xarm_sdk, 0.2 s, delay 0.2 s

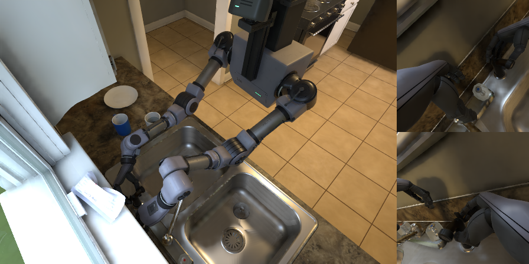R 751 61 72, -2 85 -53, 99 10 13, 34, tips 14 22 125, 23 70 126, 5 72 126, -12 62 121, -31 62 110. L 726 193 121, 0 0 -100, -97 24 0, 80, tips 15 0 124, 25 -94 126, 5 -94 126, -15 -94 122, -38 -92 108. Base. Camera 763 496 950, -38 -49 -78, -80 60 1
right.set_servo_cartesian([750.5, 60.7, 71.5, 166.1, -57.2, 107.5])
right.set_gripper_position(301)
right.move_thumb(14.0, 22.3, 124.8)
right.move_index(22.6, 70.4, 125.9)
right.move_middle(5.0, 72.1, 125.7)
right.move_ring(-12.1, 61.7, 121.4)
right.move_little(-31.2, 62.1, 109.5)
left.set_servo_cartesian([726.1, 192.5, 120.8, -180.0, -0.1, -103.7])
left.set_gripper_position(706)
left.move_thumb(15.1, 0.4, 124.2)
left.move_index(24.8, -94.3, 125.7)
left.move_middle(5.0, -94.3, 125.5)
left.move_ring(-15.0, -94.0, 121.8)
left.move_little(-37.6, -92.2, 107.9)
base.move(0.0, 0.0, 0.0)

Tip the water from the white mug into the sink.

right.set_servo_cartesian([749.7, 60.5, 70.7, 166.4, -57.2, 107.7])
right.set_gripper_position(376)
right.move_thumb(15.4, 17.1, 123.5)
right.move_index(23.1, 77.1, 124.9)
right.move_middle(5.0, 77.3, 124.6)
right.move_ring(-13.2, 72.7, 121.4)
right.move_little(-33.5, 73.1, 109.5)
left.set_servo_cartesian([725.7, 192.5, 120.5, -180.0, -0.1, -103.7])
left.set_gripper_position(711)
left.move_thumb(15.1, 0.5, 124.1)
left.move_index(25.1, -94.9, 125.7)
left.move_middle(5.0, -93.9, 125.0)
left.move_ring(-15.1, -94.2, 121.8)
left.move_little(-37.7, -93.5, 107.7)
base.move(-0.1, -0.1, 0.0)
